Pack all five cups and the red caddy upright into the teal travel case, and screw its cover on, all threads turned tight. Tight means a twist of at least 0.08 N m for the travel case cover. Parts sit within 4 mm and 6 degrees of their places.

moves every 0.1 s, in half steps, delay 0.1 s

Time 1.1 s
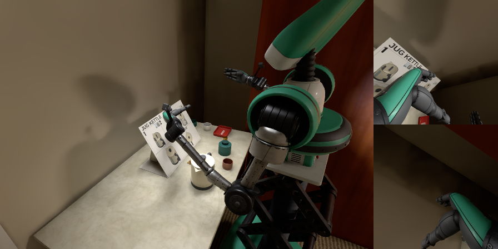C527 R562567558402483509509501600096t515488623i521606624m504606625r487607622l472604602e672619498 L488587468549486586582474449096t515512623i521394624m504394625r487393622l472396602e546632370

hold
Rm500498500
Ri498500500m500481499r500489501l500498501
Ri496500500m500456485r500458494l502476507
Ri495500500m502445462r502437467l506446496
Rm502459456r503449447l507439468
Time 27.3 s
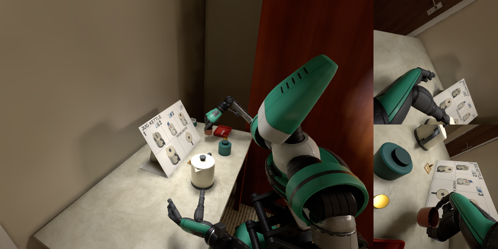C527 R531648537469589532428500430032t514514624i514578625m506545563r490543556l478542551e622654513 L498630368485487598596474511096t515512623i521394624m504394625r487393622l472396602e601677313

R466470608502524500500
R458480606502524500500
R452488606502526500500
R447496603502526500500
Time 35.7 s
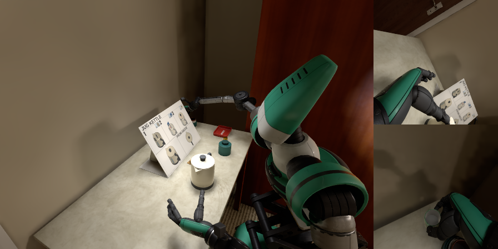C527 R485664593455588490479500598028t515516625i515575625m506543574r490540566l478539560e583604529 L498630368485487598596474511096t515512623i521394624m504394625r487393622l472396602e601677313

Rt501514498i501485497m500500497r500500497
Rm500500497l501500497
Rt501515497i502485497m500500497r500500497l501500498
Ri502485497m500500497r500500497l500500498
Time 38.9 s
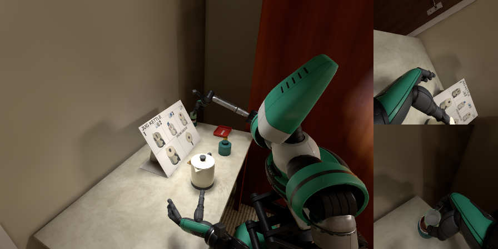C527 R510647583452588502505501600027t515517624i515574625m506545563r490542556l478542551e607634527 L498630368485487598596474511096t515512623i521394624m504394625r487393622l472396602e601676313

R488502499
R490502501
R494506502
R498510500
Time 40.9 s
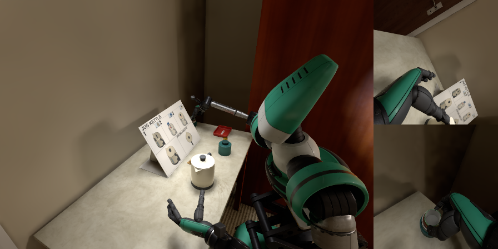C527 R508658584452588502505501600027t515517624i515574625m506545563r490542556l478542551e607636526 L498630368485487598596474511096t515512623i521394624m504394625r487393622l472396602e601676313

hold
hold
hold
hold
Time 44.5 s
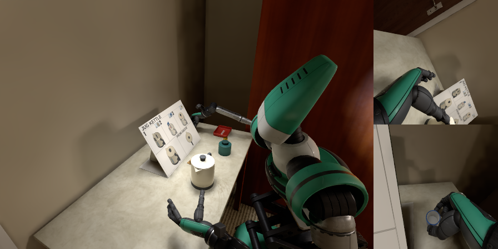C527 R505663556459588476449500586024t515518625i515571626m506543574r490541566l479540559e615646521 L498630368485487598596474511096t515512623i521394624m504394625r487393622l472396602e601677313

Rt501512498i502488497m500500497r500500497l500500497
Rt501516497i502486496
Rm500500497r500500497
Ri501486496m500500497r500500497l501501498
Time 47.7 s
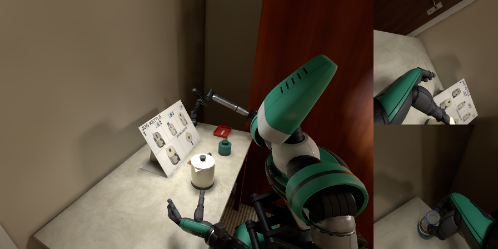C527 R510645584453588502505501600022t515519624i515570625m506544563r490542557l478542551e607633528 L498630368485487598596474511096t515512623i521394624m504394625r487393622l472396602e601677313

R490502499
R490502499
R490504499
R492506500
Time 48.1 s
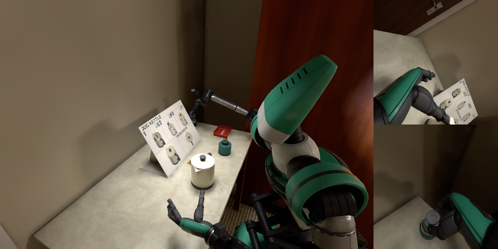C527 R508647583453588502505501600022t515519624i515570625m506544563r490542557l478542551e606631528 L498630368485487598596474511096t515512623i521394624m504394625r487393622l472396602e601677313

R496510500
R498510500
R500512500
R500510500
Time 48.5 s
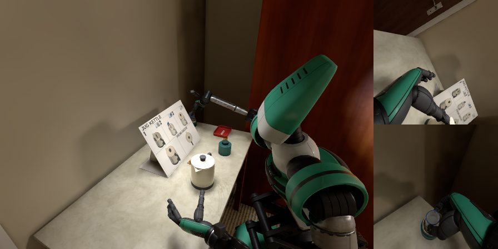C527 R507649583453588502505501600022t515519624i515570625m506544563r490542557l478542551e606632528 L498630368485487598596474511096t515512623i521394624m504394625r487393622l472396602e601677313

R500512500t502515497m500501500r499501499
R500510500
R502512500
R502510500
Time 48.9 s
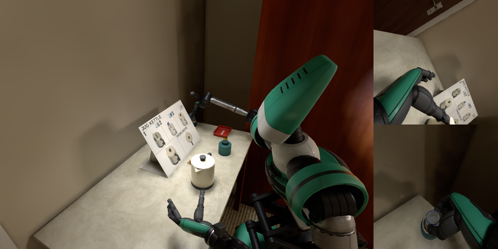C527 R508652584453588502505501600023t515520624i515570625m506545563r489543556l478542551e606633528 L498630368485487598596474511096t515512623i521394624m504394625r487393622l472396602e601677313

R500512500
R500510500
R500512500
R500510500
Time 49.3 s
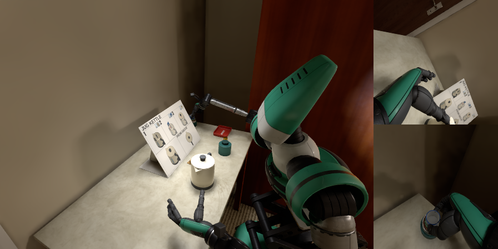C527 R507654584453588502505501600023t515520624i515570625m506545563r489543556l478542551e606633528 L498630368485487598596474511096t515512623i521394624m504394625r487393622l472396602e601677313

R500512500
R502512500
R502510500
R500504500
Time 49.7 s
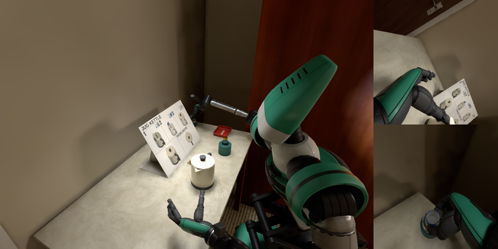C527 R508656584453588502505501600023t515520624i515570625m506545563r489543556l478542551e607634527 L498630368485487598596474511096t515512623i521394624m504394625r487393622l472396602e601677313

hold
hold
R500502500t502510499i501490498
Rt500503500i500497500
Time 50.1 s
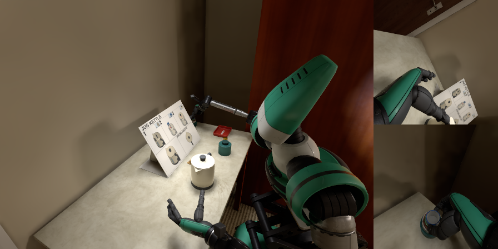C527 R507656584453588502505501600023t516519624i515570625m506545563r489543556l478542551e607634527 L498630368485487598596474511096t515512623i521394624m504394625r487393622l472396602e601677313

Rt500499500i500501500
R500496500t500499500i500501500
R500470500t500498500i500502500
R498440500500496498500t500498500i500503500
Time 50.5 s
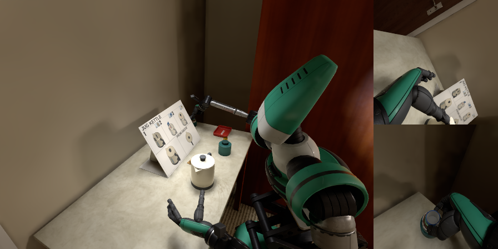C527 R507653584453588502505501600026t515517624i515572626m506545563r489543556l478542551e606634527 L498630368485487598596474511096t515512623i521394624m504394625r487393622l472396602e601677313

R492416492501474490500t500495500i500508500m500499502r500499502l500499502
R485406481501450480500t500495500i500509500m500499505r500498504
R478400471505436476500t500497500i500506500m500500506r500499503l501498505
R472400460507432476500m500500506r500499506l500499504
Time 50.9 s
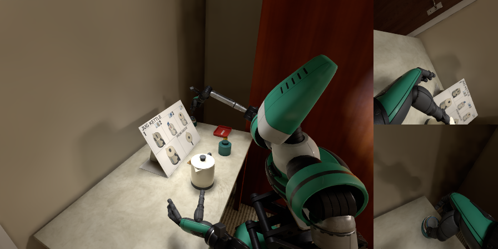C527 R504634579467594490470500595035t515513624i515581626m506544568r490541560l478540555e602625530 L498630368485487598596474511096t515512623i521394624m504394625r487393622l472396602e601677313

R470404452509432476500m500500506l500500503
R469404446511434479500m500499505r500499505l500500503
R469406440515434481500r500500502
R467408436517434483500r500500502
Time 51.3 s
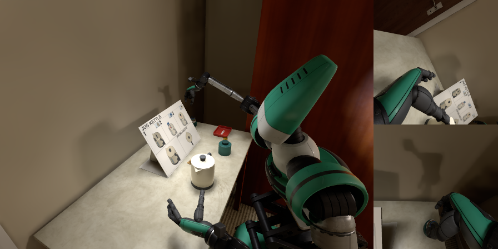C527 R499617569486598487434501575035t515512624i515581626m506544574r490540565l478540558e595607531 L498630368485487598596474511096t515512623i521394624m504394625r487393622l472396602e601677313

R470410432521434485500l501500501
R472414430523434485500
R474418429523436489500e465438480
R476422429522436491500e467448478
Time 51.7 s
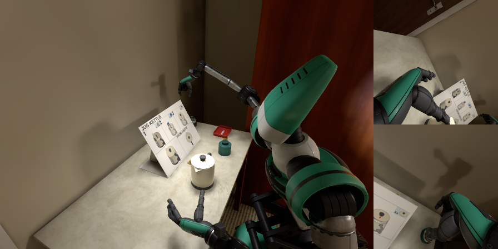C527 R493598553501600501405500532035t515512624i515581626m506544574r490540566l479540559e588591527 L498630368485487598596474511096t515512623i521394624m504394625r487393622l472396602e601677313

R481432433524434495500
R487442441524436497500
R494462464520452499500
R499480482512470501500
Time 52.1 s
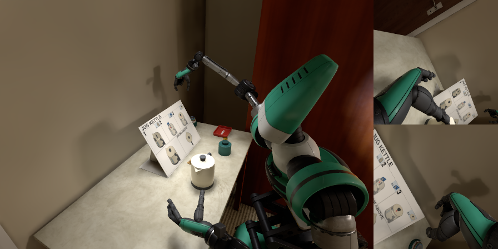C527 R491588544500599516400501496035t515512624i515581626m506544574r490540566l479540559e583584524 L498630368485487598596474511096t515512623i521394624m504394625r487393622l472396602e601676313

R500494496506486500500
hold
hold
R502500500498500500500
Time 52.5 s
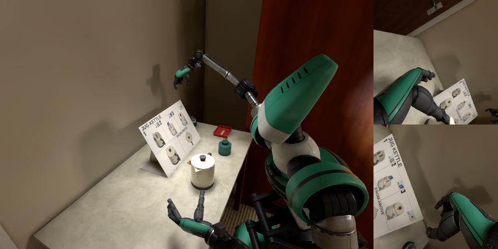C527 R491587544499598518401501489035t515512624i515581626m506544574r490540566l479540559e583584523 L498630368485487598596474511096t515512623i521394624m504394625r487393622l472396602e601676313

hold
hold
R500500500
B501492501
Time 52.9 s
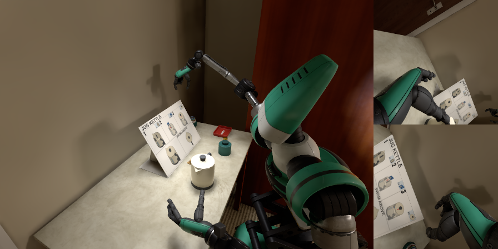C527 R491587544499598518401501489035t515512624i515581626m506544574r490540566l479540559e583584524 L498630368485487598596474511096t515512623i521394624m504394625r487393622l472396602e601676313

B503480501
B506465500
B508453500
B510444500
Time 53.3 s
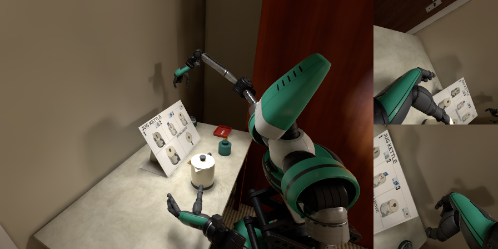C527 R488587559499598518401501489035t515512624i515581626m506544574r490540566l479540559e581584536 L495630383485487598596474512096t515512623i521394624m504394625r487393622l472396602e599676326

B510440501
B510439500
B509442501
B509449500
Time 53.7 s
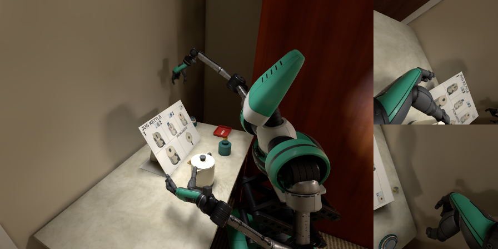C527 R484587584499598518401501489035t515512624i515581626m506544574r490540566l479540559e577584561 L491630408484487598596474512096t515512623i521394624m504394625r487393622l472396602e596676351

B507460500
B505473500
B502488500
hold
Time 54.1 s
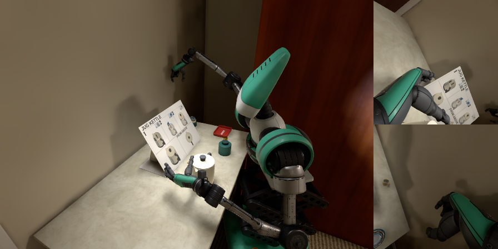C527 R482588593499598517401501489035t515512624i515581626m506544574r490540566l479540559e575584573 L490630417484487598596474512096t515512623i521394624m504394625r487393622l472396602e594676363

hold
hold
hold
R496510494502486500500
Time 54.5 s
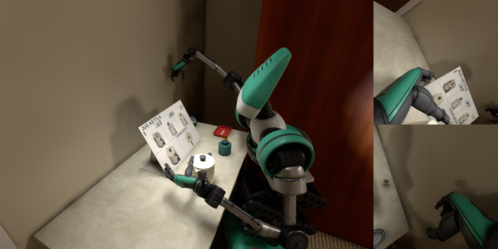C527 R482587593499598518401501488035t515512624i515581626m506544574r490540566l479540559e575584573 L490630417485487598596474512096t515512623i521394624m504394625r487393622l472396602e594676363

R493518480506468502500
R482544461508450502500
R473568448510438505500
R465590444510434507500
